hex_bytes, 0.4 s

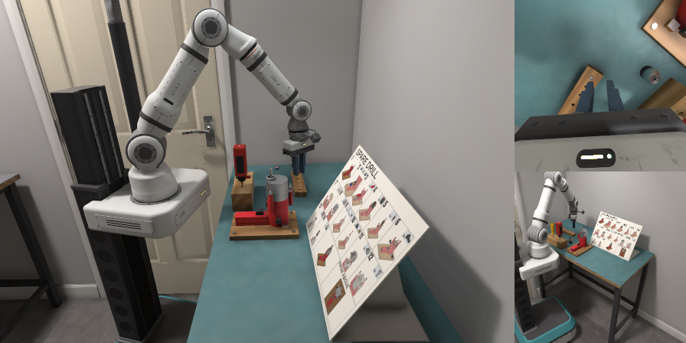R 126 453 1040, 0 100 0, -80 0 -60, 20. Camera 564, -2 39 92, 100 5 0

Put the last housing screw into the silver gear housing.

72370DA8A7F67FE985D1A
